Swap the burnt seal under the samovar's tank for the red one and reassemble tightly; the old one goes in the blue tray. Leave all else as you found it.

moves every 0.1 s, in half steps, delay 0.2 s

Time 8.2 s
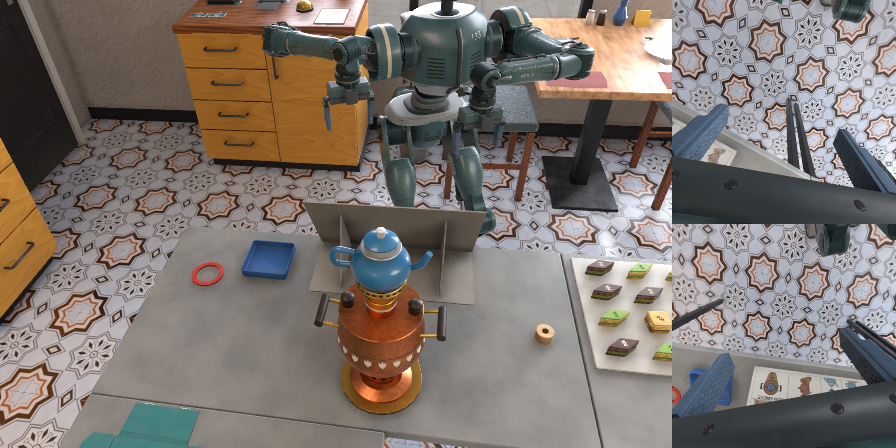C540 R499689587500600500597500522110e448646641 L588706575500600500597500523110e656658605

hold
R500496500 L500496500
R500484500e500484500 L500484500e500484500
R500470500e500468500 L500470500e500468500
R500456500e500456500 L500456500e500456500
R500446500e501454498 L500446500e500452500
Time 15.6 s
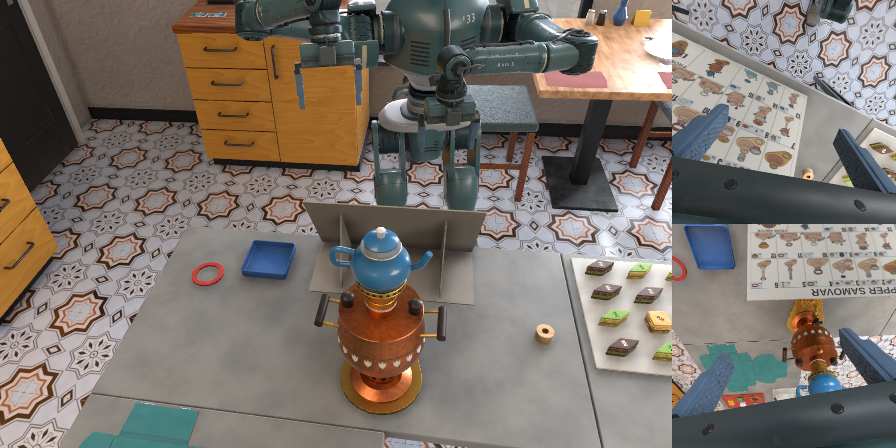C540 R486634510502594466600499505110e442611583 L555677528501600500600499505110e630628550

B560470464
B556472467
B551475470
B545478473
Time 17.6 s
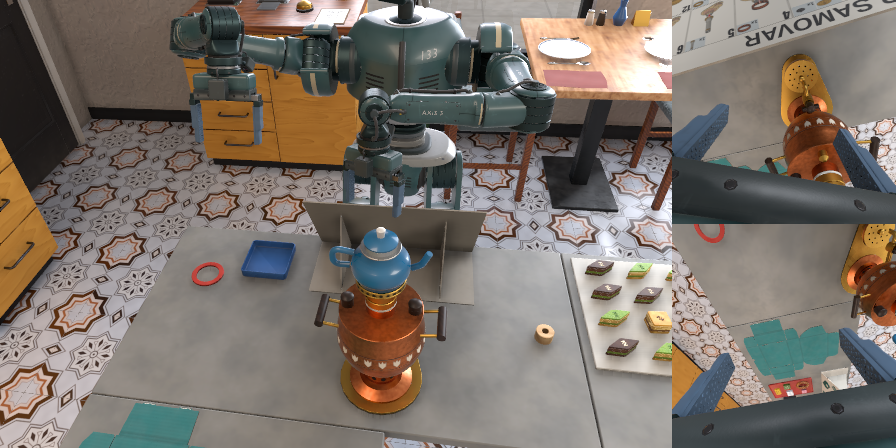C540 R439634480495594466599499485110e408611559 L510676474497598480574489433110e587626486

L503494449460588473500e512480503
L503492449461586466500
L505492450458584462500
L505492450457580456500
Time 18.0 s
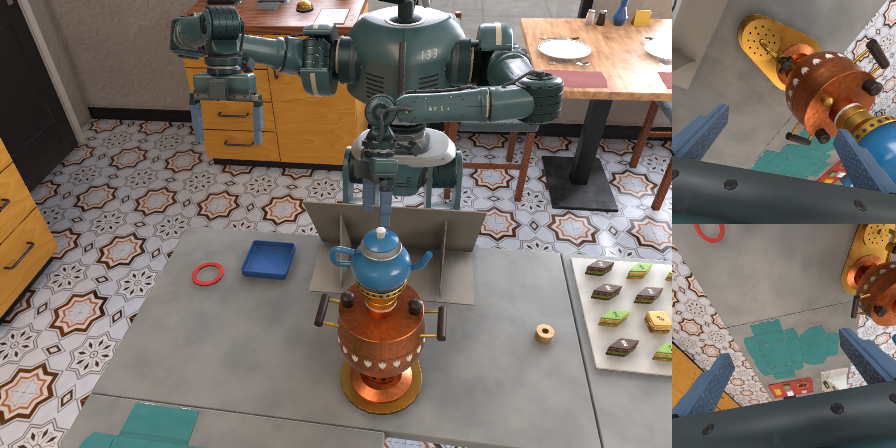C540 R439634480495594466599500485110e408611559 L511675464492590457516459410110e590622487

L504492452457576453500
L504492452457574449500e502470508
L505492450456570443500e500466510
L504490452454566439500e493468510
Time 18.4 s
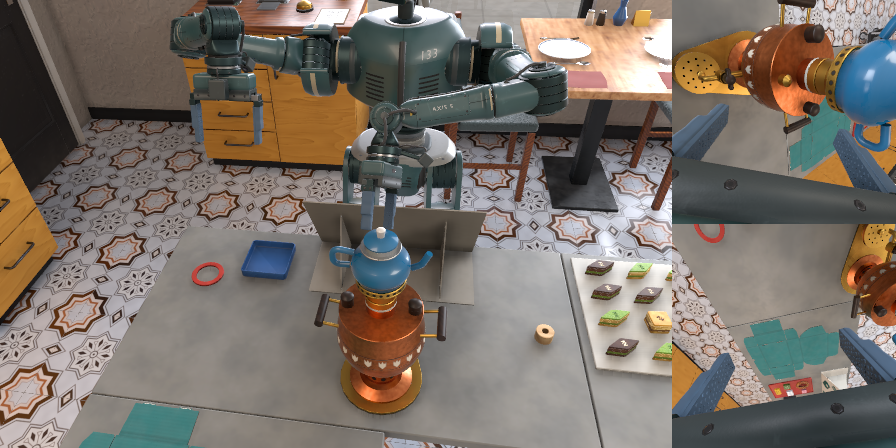C540 R439634480495594466599499485110e408611559 L512673453488577437453440436110e592618488

L503490453454562437500e489470509
L506490453453558431500
L504490455454550432500
L504490462460540441500
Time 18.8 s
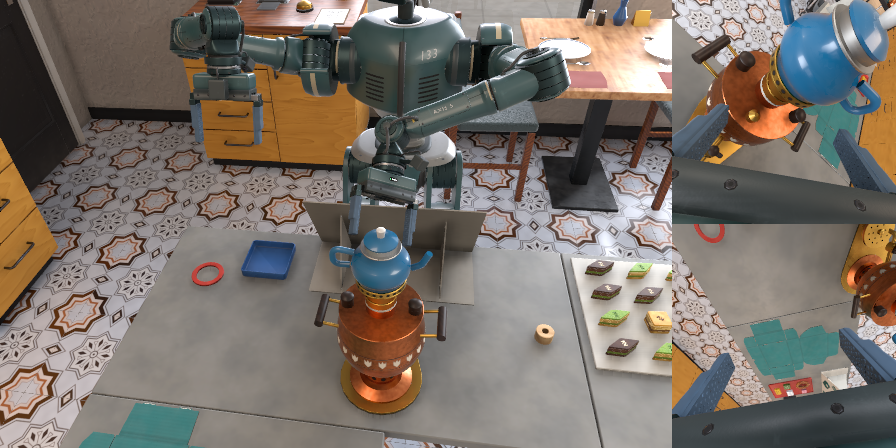C540 R439634480495594466599500485110e408611559 L513671443484559421410459487110e591611490

L503492471468528454500
L502496482480516472500
hold
hold
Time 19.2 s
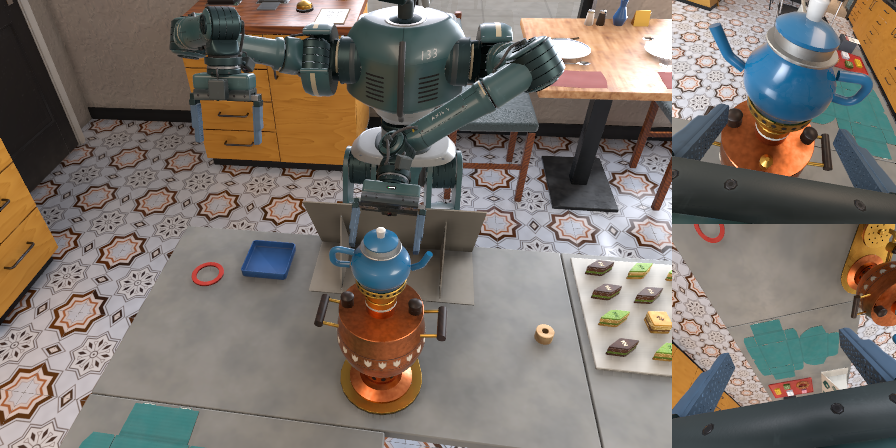C540 R439634480495594466599500485110e408611559 L514670436482543411402498519110e587607491

hold
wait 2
L501500503
hold
hold
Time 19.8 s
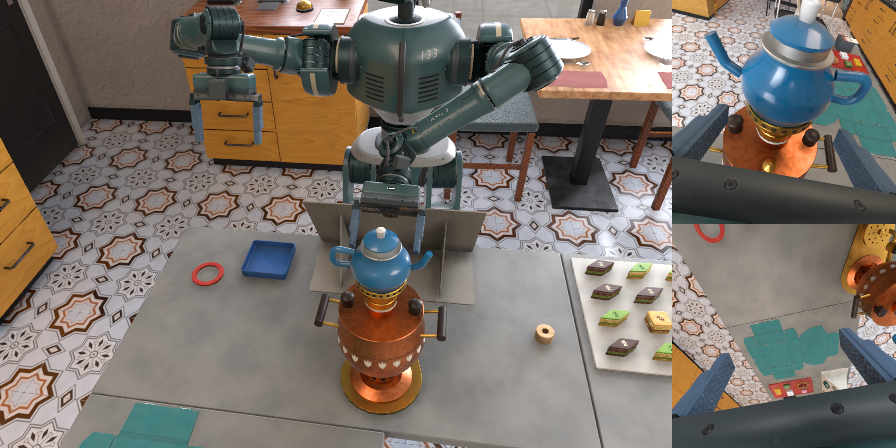C540 R439634480495594466599499485110e408611559 L514670435482542411402500520110e587607492

hold
L499510477500498500500
L496520453500496500500
L494528445501496498500
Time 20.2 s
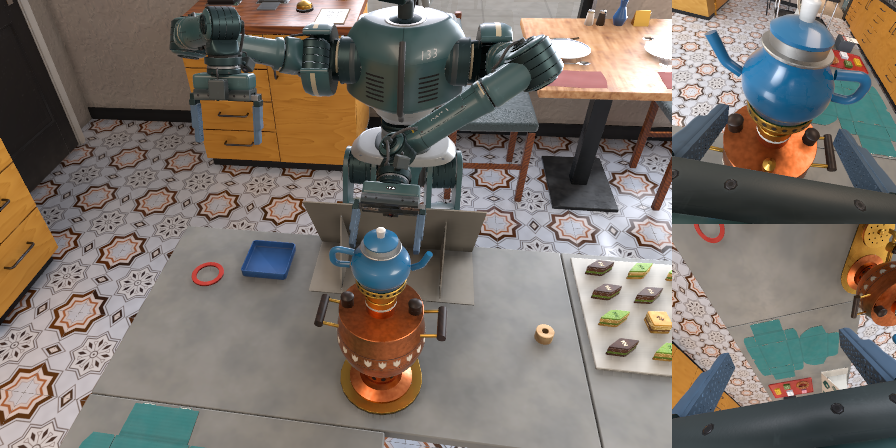C540 R439634480495594466599499485110e408611559 L514670435482542411402500520110e587607492

L492526448
L493522454
L493518461e498538489
L496512478e504530491
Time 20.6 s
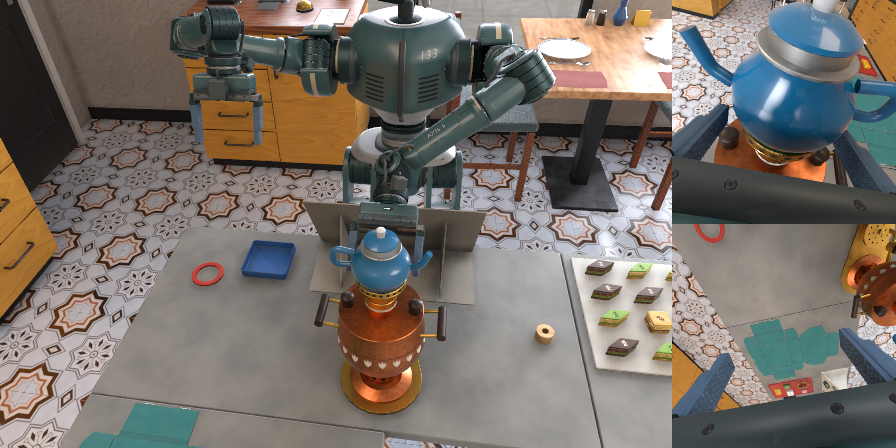C540 R439634480495594466599500485110e408611559 L512675424485543411401500517110e583612490

hold
L500498500499500502500
L500500500499500502468
L500500500500500500500
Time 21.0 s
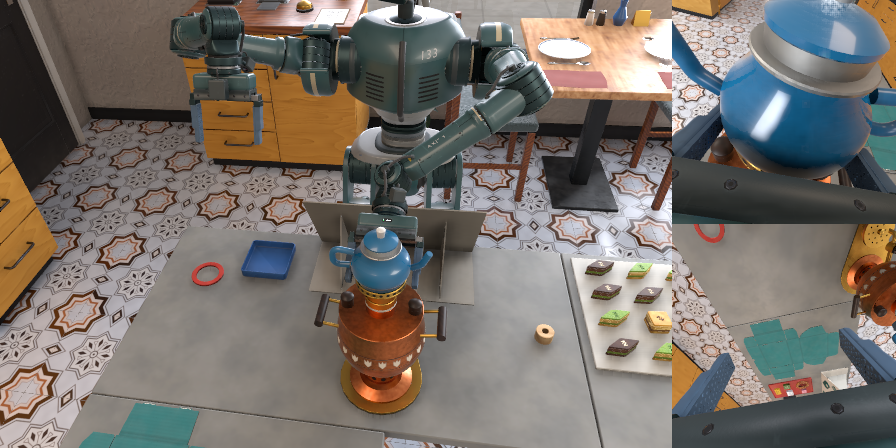C540 R439634480495594466599500485110e408611559 L512677420484542411402500517110e583617488

hold
hold
hold
hold
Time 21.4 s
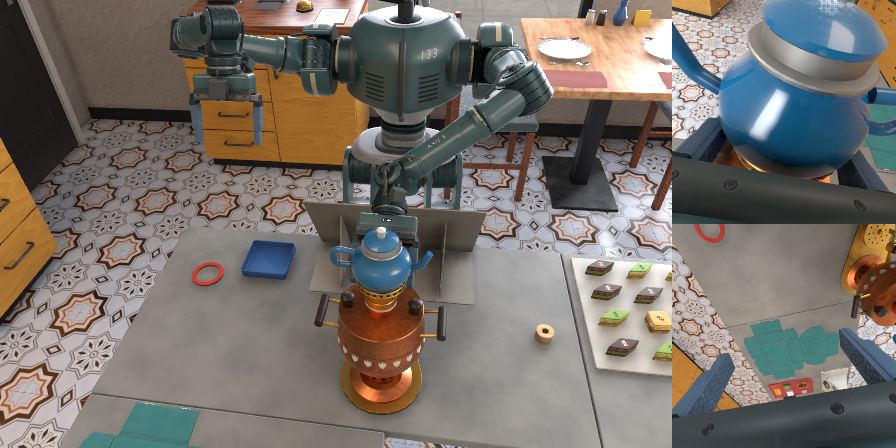C540 R439634480495594466599499485110e408611559 L511677420484542411402500517094e583618488

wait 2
L500478500
L503456499
L509442497
L521448498
L542466492
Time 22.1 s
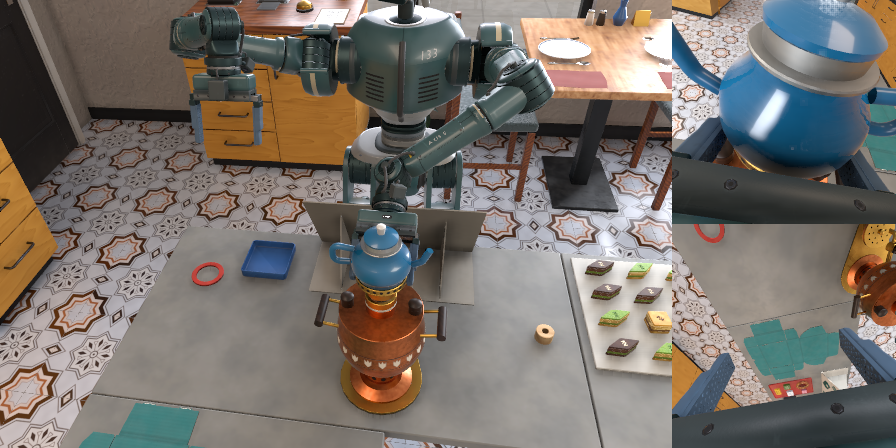C540 R439634480495594466599499485110e408611559 L512673420484543411402500517094e584615489

L563484485
L585496478
L598498477
L602502478e593514510
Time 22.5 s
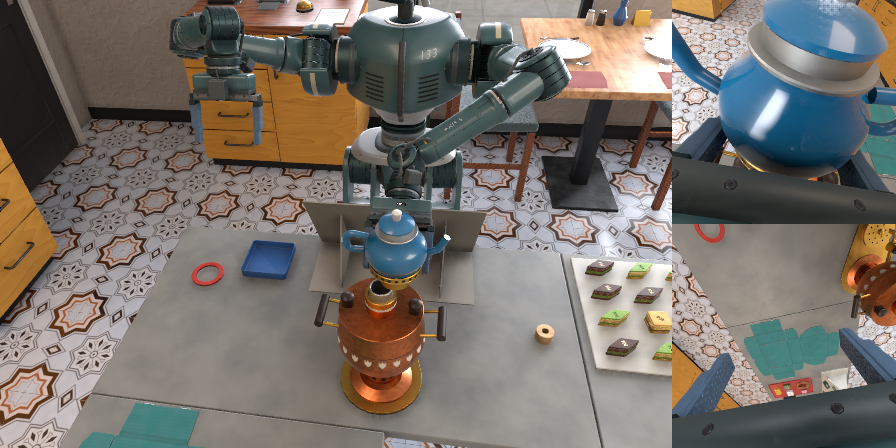C540 R439634480495594466599499485110e408611559 L520666418484543411402500517094e592611490

L601508480e589524512
L600524479500498500500e582530515
L594538480e576548513
L586552481
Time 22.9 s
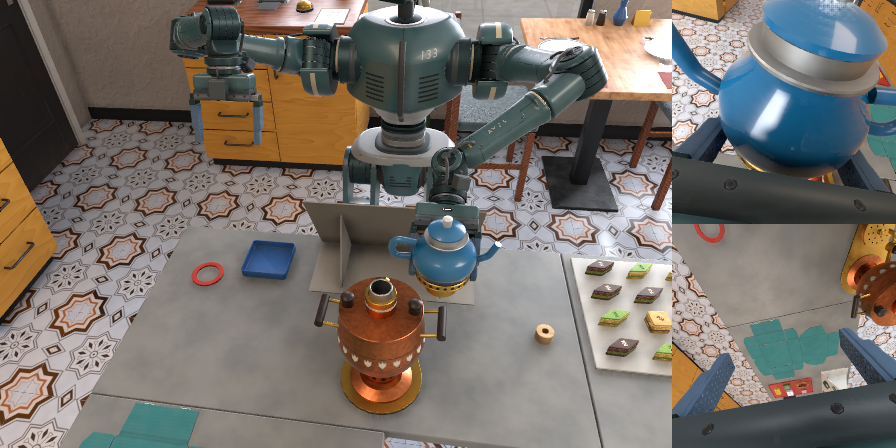C540 R439634480495594466599499485110e408611559 L540667413484543411402500517094e611613492

L580564482
L571574485
L562582487
L556586490
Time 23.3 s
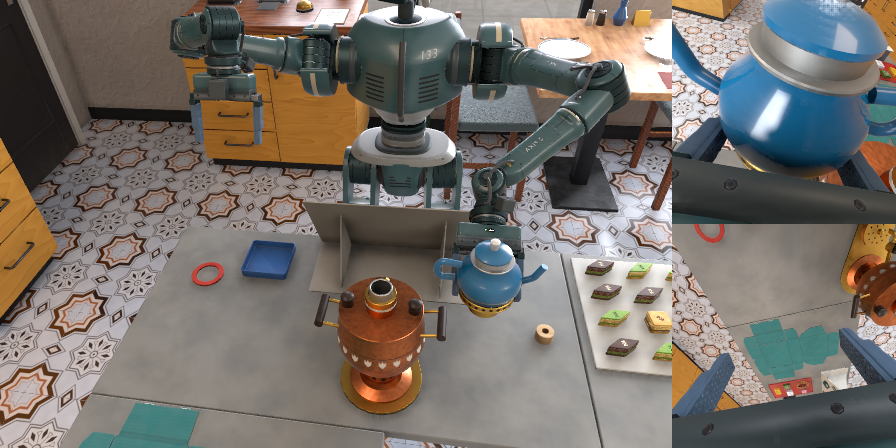C540 R439634480495594466599499485110e408611559 L559678409485543411401500517094e624623494

L556588490
L556586490499498502500
L554588491
L556586490e504556505
